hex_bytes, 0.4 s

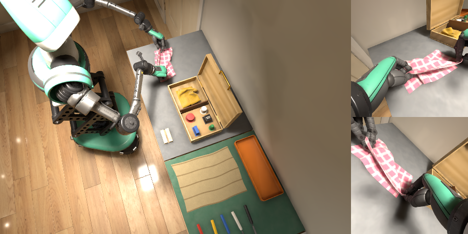R -84 1198 751, 1 100 0, 93 -1 37, 0, tips 16 40 124, 24 47 125, 6 45 124, -10 43 56, -22 42 51. L -103 1197 956, 2 86 -50, -100 1 -2, 0, tips 17 -55 122, 24 -64 125, 5 -53 123, -10 -43 56, -22 -42 51. Base. Camera 1230, 0 93 38, 100 0 0

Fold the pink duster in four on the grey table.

7FD80A83C800800800B717C756D8E98499DA87381B9FF88D8027EA8618097D985C7DE7F2830800800800BD87CEAA28E38236C484D80D6A186B80781684F7FD80C851800800800
